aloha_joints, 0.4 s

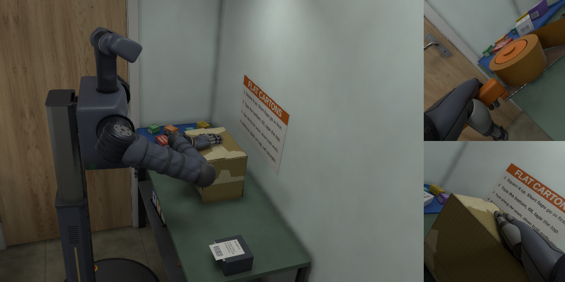R joints 64 3 -100 102 -1 -72 87, 463 185 176, 38 22 -90, 78 44 44, 30, tips 55 104 74, 27 143 97, 4 153 102, -18 145 97, -40 123 85. L joints -46 24 -14 119 -43 -87 115, 171 386 -26, 6 25 -97, -18 -95 -26, 40, tips 12 5 124, 21 -49 118, 5 -50 116, -12 -49 113, -24 -51 105. Torso joints 769. Base. Camera 71 -1348 1153, 23 83 -50, 97 -22 8
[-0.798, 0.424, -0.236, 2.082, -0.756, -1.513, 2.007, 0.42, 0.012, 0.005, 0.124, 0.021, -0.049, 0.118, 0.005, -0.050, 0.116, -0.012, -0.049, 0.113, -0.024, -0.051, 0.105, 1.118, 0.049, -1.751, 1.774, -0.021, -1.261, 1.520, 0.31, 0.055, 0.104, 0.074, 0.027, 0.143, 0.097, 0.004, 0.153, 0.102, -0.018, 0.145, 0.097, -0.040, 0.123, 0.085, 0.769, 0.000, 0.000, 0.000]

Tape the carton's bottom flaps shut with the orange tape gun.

[-0.794, 0.424, -0.236, 2.082, -0.753, -1.515, 2.002, 0.27, 0.012, 0.005, 0.124, 0.019, -0.033, 0.108, 0.005, -0.036, 0.103, -0.009, -0.035, 0.100, -0.019, -0.038, 0.096, 1.113, 0.048, -1.750, 1.757, 0.021, -1.261, 1.512, 0.15, 0.056, 0.102, 0.076, 0.025, 0.138, 0.103, 0.001, 0.143, 0.112, -0.017, 0.142, 0.100, -0.040, 0.123, 0.084, 0.768, 0.000, 0.000, 0.000]
